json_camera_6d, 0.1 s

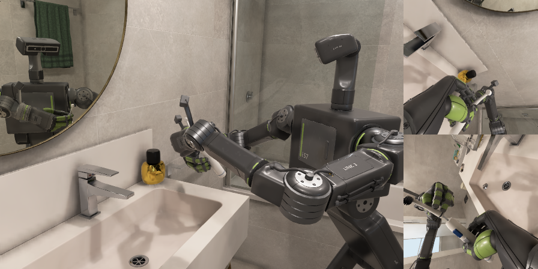R 21 75 1084, 73 8 -68, -55 66 -52, 21, tips 15 28 125, 21 63 126, 4 64 125, -12 63 122, -28 61 110. L -34 -1 1034, 33 -13 94, 87 -34 -35, 5, tips 15 -36 124, 24 -56 125, 6 -57 126, -10 -43 56, -22 -42 51. Camera 509, 2 -97 -24
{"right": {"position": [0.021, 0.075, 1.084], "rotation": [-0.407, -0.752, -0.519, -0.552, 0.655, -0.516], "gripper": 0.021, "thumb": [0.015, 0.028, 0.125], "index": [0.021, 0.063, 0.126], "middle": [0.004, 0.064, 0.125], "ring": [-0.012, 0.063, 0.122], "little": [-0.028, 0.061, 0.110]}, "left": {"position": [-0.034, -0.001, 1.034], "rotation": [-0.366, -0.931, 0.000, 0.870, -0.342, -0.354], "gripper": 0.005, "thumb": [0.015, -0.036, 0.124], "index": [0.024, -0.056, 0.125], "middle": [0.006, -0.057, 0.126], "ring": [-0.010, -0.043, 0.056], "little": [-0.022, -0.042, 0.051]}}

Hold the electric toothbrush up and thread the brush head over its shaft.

{"right": {"position": [0.021, 0.075, 1.083], "rotation": [-0.407, -0.752, -0.519, -0.552, 0.655, -0.516], "gripper": 0.006, "thumb": [0.016, 0.042, 0.121], "index": [0.021, 0.057, 0.123], "middle": [0.004, 0.059, 0.123], "ring": [-0.012, 0.061, 0.121], "little": [-0.028, 0.061, 0.110]}, "left": {"position": [-0.033, 0.000, 1.035], "rotation": [-0.367, -0.930, 0.000, 0.870, -0.343, -0.354], "gripper": 0.000, "thumb": [0.016, -0.048, 0.120], "index": [0.022, -0.050, 0.123], "middle": [0.006, -0.050, 0.122], "ring": [-0.011, -0.043, 0.056], "little": [-0.022, -0.042, 0.051]}}
